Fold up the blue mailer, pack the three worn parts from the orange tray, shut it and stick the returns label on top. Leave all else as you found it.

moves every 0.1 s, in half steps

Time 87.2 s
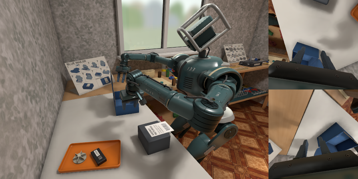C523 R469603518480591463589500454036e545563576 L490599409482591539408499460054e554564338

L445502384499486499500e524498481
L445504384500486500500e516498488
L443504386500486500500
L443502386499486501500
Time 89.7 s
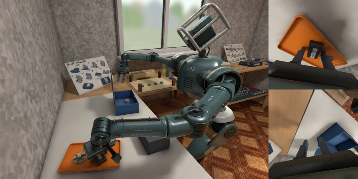C523 R469603518480591463589500454036e545563576 L459623355473591533422499438054e548574344

L500500500500500500467
hold
hold
hold
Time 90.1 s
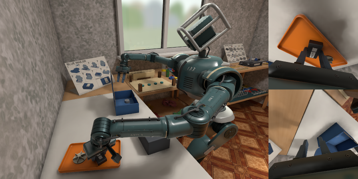C523 R469603518480591463589500454036e545563576 L459623355473591533422499438039e548574344

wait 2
L500496500
L500490500
L500462500
L500416500
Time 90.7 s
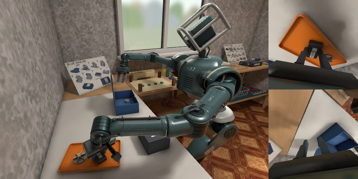C523 R469603518480591463589500454036e545563576 L459620355473591533421499438039e548572344

L502382504e497444497
L504374514500496500500e497436500
L512400538499488499500e514454491
L524440572499478499500e524476479
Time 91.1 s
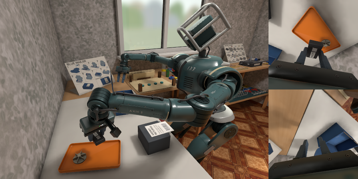C523 R469603518481591463589500454036e545563576 L459599357472591532423499436039e549561343

L534470600500470500500
L540490612503466500500
L541496616503464500500
L543498618501462499500
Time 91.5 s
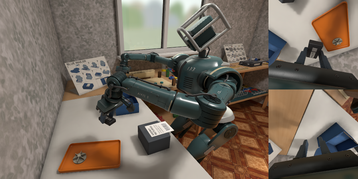C523 R469603518480591463589500454036e545563576 L468593381465591524441499419039e554560339

L543498618500462500500
L541498616500464500500e473476527
L541498616501464499500e463474539
L540498618501462499500e454474552
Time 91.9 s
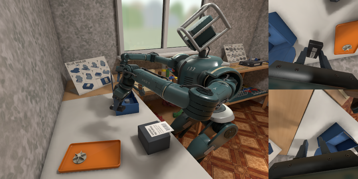C523 R469603518480591463589500454036e545562576 L476592406460591514465499407039e548555344

L533498617500462500500e446474570
L517498619500460500500e440472589
L505498622500460500500e437474610
L495500621500460500500e441476627
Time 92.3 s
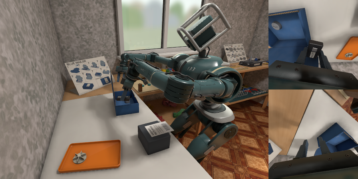C523 R469603518480591463589500454036e545563576 L481592431458591502492499400039e536550362

L490512614500460500500
L489532600501464501500
L493558574501474501500
L497580540
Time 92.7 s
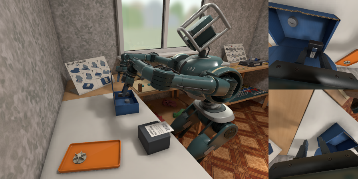C523 R469603518480591463589500454036e545563576 L479599452459591492517499401039e528551386

R500500500 L499594513
L501600501500500500500e493546505
L503588500e495540506
L501564501e497530503
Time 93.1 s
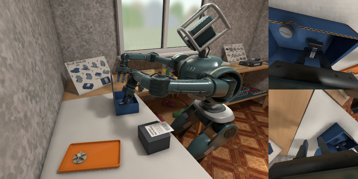C523 R469603518481591463589500454036e545563576 L479616453459591491519499402039e526560388

L501540499e499518501
L499518499
L500504500
hold
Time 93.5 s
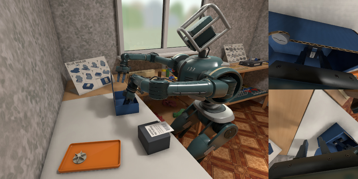C523 R469603518480591463589500454036e545563576 L479624453459591491518499402039e526563388

hold
L500500500500500500525
hold
hold
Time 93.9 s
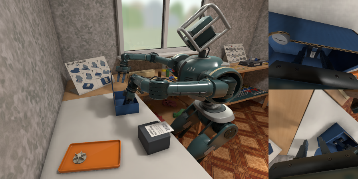C523 R469603518480591463589500454036e545563576 L479624453459591491518499402053e526563388

hold
hold
hold
L499496499
L499492499
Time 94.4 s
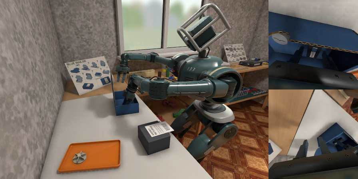C523 R469603518480591463589500454036e545563576 L479623453459591491518499402064e526563388

L500466500
L500422500
L499388492
L501380477e513436477
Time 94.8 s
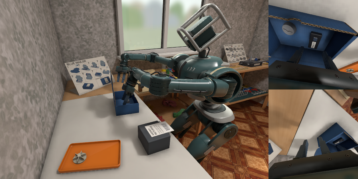C523 R469603518480591463589500454036e545563576 L479609453459591491518499402064e527556387

L505402449500498503500
L510440413499498504500
L514472384498500506500
L513484373499500507500e547496384
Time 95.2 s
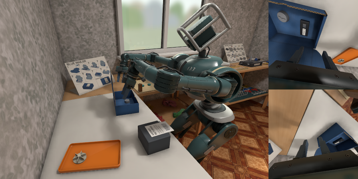C523 R469603518481591463589500454036e545563576 L481595436456589491519499402064e532549372

L508488373499500507500e554498390
L495494376499500504500e556506403
L478502379499498504500e553514419
L455510385498498506500e544520438
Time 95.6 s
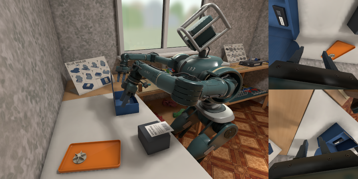C523 R469603518481591463589500454036e545563576 L480593410452587490519500402064e544550351

L439514390496500507500e535520454
L431516394499500507500
L431516394499500507500
L431516394499498507500
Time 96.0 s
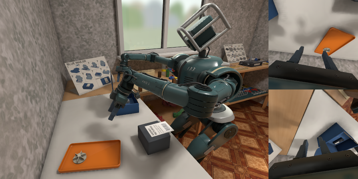C523 R469603518480591463589500454036e545563576 L466596387448585489519500402064e550555343

L430516395498498509500
L428514394498500509500e507512493
L431520397498500509500
L436526406499500507500
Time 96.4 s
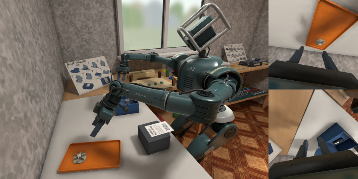C523 R469603518480591463589500454036e545563576 L454599368444582488520499402064e551558341

L452540428499500504500
L474556463
L492554491
L499532501
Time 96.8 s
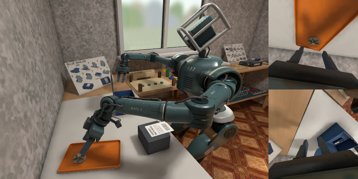C523 R469603518480591463589500454036e545563576 L445610355442581488520499402064e549564342

hold
hold
hold
hold
L487522499500500500508
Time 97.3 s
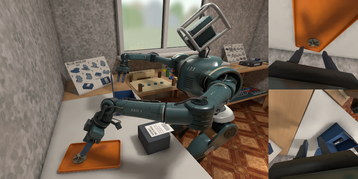C523 R469603518480591463589500454036e545563576 L445611355442580487520499402064e549565342

L476542497500502500500
L471552496
L473542495
L477532496
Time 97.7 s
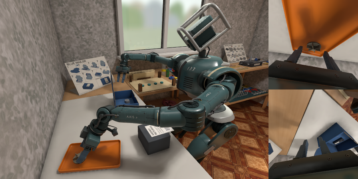C523 R469603518480591463589500454036e545563576 L441619354442581488519499402072e545569347

L484524497
L491514498
L496504499500500503500
hold
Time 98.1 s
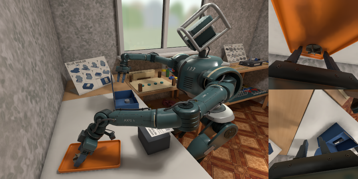C523 R469603518480591463589500454036e545563576 L437623354441580488519499402072e543571349

hold
L501500499500500500466
hold
hold
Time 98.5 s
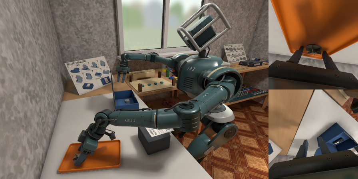C523 R469603518480591463589500454036e545563576 L438623354441580488519499402060e544571349

hold
hold
hold
L500498500
L500494500
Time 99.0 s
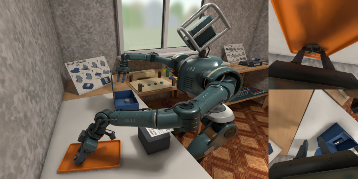C523 R469603518480591463589500454036e545563576 L438623354441580488519499402052e544571349

L500480500e499484499
L499440501e500466497
L500398503e500450497
L505376507
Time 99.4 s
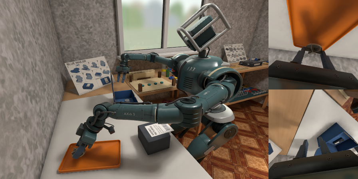C523 R469603518481591463589500454036e545563576 L437615354441580488519499402052e544565348

L515382519
L539418550
L560454580
L574484595
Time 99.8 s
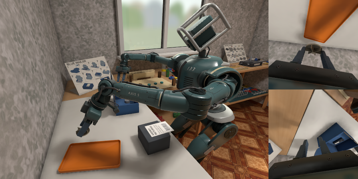C523 R469603518481591463589500454036e545563576 L443594361441580488519499402052e548557345

L577496600e519480485
L577502600
L577502600
L577502603
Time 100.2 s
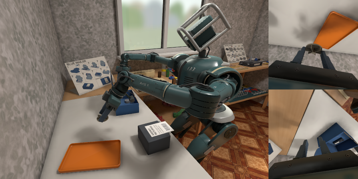C523 R469603518481591463589500454036e545563576 L461592384441580488519499402052e551554342

L577500603
L577500603
L572500603e471480536
L554500611e455476559
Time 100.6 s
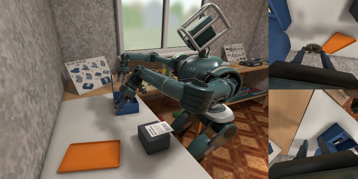C523 R469603518480591463589500454036e545563576 L477592406440579488519500402052e546551347

L530500620e444480581
L501500623e438488600
L479500623e442492611
L471500624e450496614
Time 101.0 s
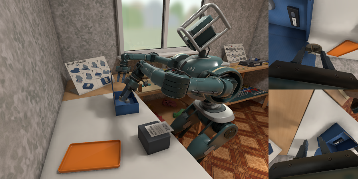C523 R469603518480591463589500454036e545563576 L480592428441580488519499402052e534548367

L469500622500500500500e459502619
L468498624e469504622
L468502621e481506622
L471522608e488516610
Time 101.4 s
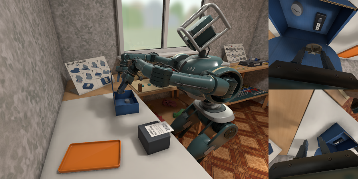C523 R469603518480591463589500454036e545563576 L473592454442580487520499402052e528548392

L476546588e494528591
L485572553
L494592522
L497600503
